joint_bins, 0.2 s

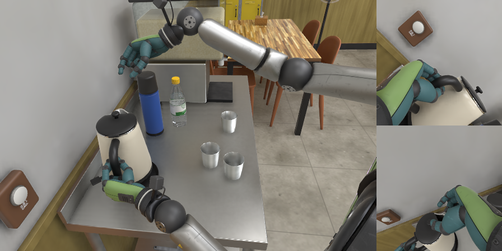R joints 80 -2 -44 55 63 -61 52, 708 156 1230, -12 77 -63, 99 14 -1, 22, tips 15 21 124, 15 72 126, 6 43 75, -10 40 66, -22 40 60. L joints 3 -2 10 111 -8 -19 97, 611 292 1044, 91 -41 9, -41 -91 -4, 0, tips 16 -42 122, 22 -52 123, 6 -44 123, -10 -44 55, -22 -42 51. Camera 85 456 1515, 63 -51 -58, -66 -75 -5

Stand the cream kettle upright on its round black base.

128 130 120 128 133 134 130 59 128 128 128 128 128 128 128 128 128 128 128 128 128 128 128 127 130 127 126 129 130 128 0 128 128 128 128 128 128 128 128 128 128 128 128 128 128 128
